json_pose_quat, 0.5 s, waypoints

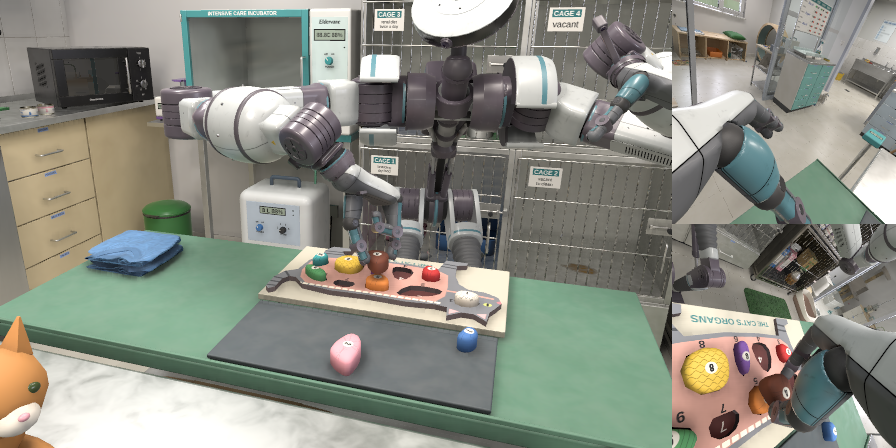R 645 -168 88, 27 15 -95, -50 87 -1, 21, tips 21 28 153, 23 84 155, 9 55 79. L 650 252 311, 61 -43 -66, -61 -79 -5, 119, tips 21 13 152, 30 -130 154, 6 -130 154. Camera 1588 -154 473, -94 -9 -33, -10 99 0
{"right": {"position": [0.645, -0.168, 0.088], "rotation": [0.152, -0.256, 0.954, 0.037], "gripper": 0.021, "thumb": [0.021, 0.028, 0.153], "index": [0.023, 0.084, 0.155], "middle": [0.009, 0.055, 0.079]}, "left": {"position": [0.650, 0.252, 0.311], "rotation": [0.112, 0.859, -0.303, 0.396], "gripper": 0.119, "thumb": [0.021, 0.013, 0.152], "index": [0.030, -0.130, 0.154], "middle": [0.006, -0.130, 0.154]}}

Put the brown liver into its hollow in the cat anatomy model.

{"right": {"position": [0.590, -0.121, 0.069], "rotation": [0.154, -0.190, 0.969, 0.036], "gripper": 0.006, "thumb": [0.022, 0.038, 0.151], "index": [0.024, 0.075, 0.153], "middle": [0.009, 0.056, 0.078]}, "left": {"position": [0.650, 0.251, 0.311], "rotation": [0.112, 0.860, -0.303, 0.396]}}
